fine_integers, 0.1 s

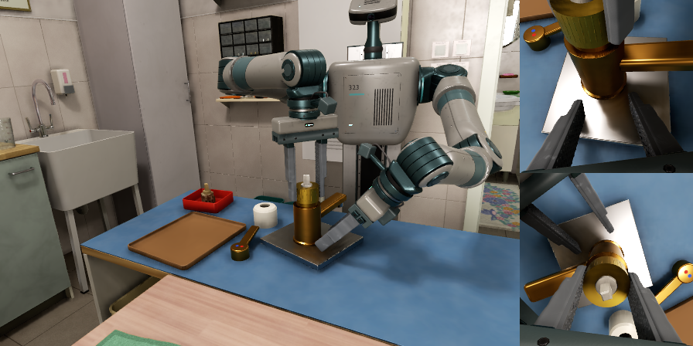R 716 -104 128, 0 0 -100, 56 -83 0, 52. L 730 -53 32, -17 -66 -73, -97 25 0, 57. Base. Camera 1423 53 400, -90 -33 -30, -33 94 -6
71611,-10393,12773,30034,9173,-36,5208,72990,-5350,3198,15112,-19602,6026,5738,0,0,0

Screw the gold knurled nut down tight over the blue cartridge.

71814,-10352,12777,31394,-1048,-56,4397,73023,-5415,1601,15220,-19740,5943,5756,-3,0,2
